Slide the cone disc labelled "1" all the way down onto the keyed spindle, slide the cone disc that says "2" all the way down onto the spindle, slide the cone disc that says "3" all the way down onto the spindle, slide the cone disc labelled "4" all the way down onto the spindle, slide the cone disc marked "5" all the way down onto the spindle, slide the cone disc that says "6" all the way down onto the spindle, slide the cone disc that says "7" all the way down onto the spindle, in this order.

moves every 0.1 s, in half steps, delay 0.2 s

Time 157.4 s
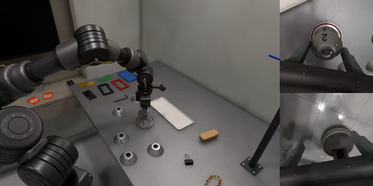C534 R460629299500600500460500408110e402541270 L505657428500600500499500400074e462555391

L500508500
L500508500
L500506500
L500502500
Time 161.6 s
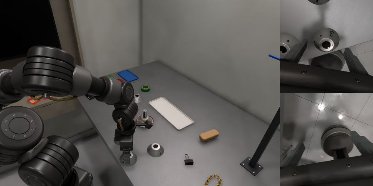C534 R460629299500600500460500408110e402541270 L487663373500600500499500400088e448553343

L500510500
L500526500
L500538500500500500497
L500540500e512538489
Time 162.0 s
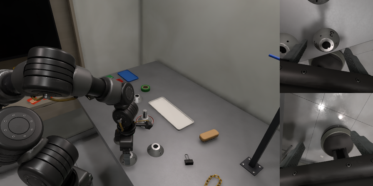C534 R460629299500600500460500408110e402541270 L487665373500600500499500400088e449555343

L500534500e510540485
L500524500500500500497
L500514500
hold
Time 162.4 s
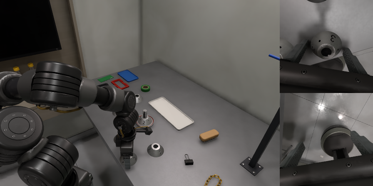C534 R460629299500600500460500408110e402541270 L487672372500600500499500400082e451562341

hold
hold
L500506500500500500497
hold
L500506500500500500497
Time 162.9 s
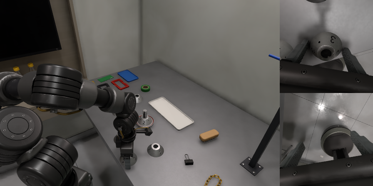C534 R460629299500600500460500408110e402541270 L487672373500600500499500400079e451562341

hold
L498506501500500500497
hold
hold
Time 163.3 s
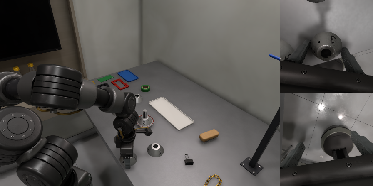C534 R460629299500600500460500408110e402541270 L487672372500600500499500400074e451562341

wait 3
L500486500
L498460501
L502424504500494500500
L502402512500486500500
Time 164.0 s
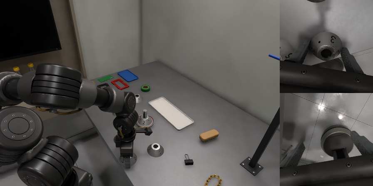C534 R460629299500600500460500408110e402541270 L487669373500600500499500400074e450560341

L512404539500478500500
L523426569500472500500e504446563
L533456596498468501500
L538482609498468501500
